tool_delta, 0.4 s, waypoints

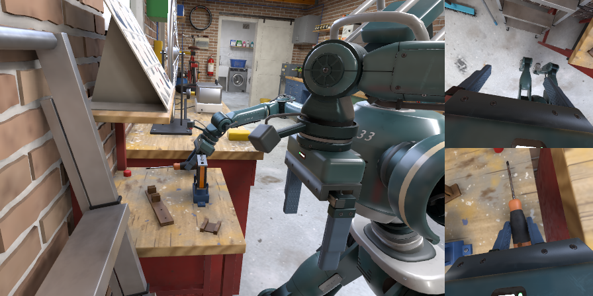R -105 412 1002, -56 82 -10, -18 -1 98, 33. L 129 217 327, 0 100 0, -14 0 99, 110. Base. Camera 444, 2 32 95, 100 -6 0

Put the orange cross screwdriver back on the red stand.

R498500503500500500468 L500500500 B500500500
